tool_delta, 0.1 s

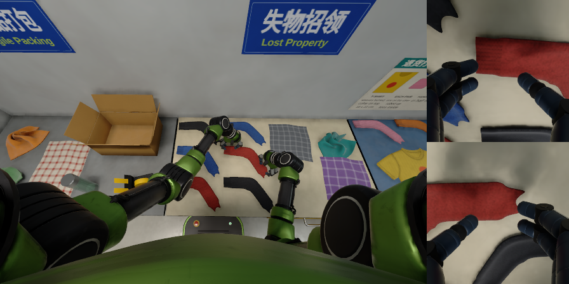R 281 884 309, 0 100 0, 53 0 -85, 45, tips 0 -32 145, 12 30 147, -12 30 147. L 97 883 433, 0 100 -1, 99 0 -10, 45, tips 0 32 146, 12 -30 147, -12 -30 147. Base. Head 0 62. Camera 1747, 0 88 47, 100 0 0

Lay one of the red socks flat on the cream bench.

R500501501500500500501t500500500i500500500m500500500 L502507501499500500501t500500500i500500500m500500500 E501500
